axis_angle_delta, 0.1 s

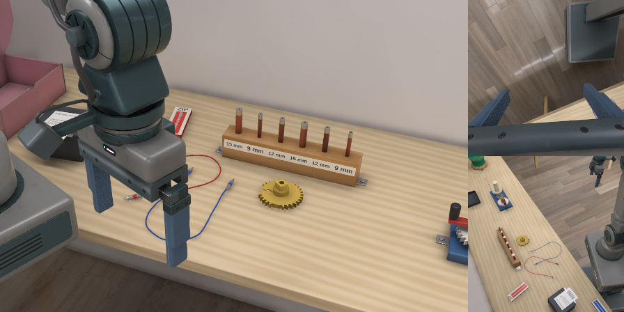R 74 -421 351, 0 0 -100, 0 100 0, 110. Base. Camera -204 -803 756, 62 55 -56, 68 -74 2

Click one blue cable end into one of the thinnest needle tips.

position: 0.3 0.2 -0.1; rotation: 0.01 0.00 -1.00 0.5; gripper: 7.0
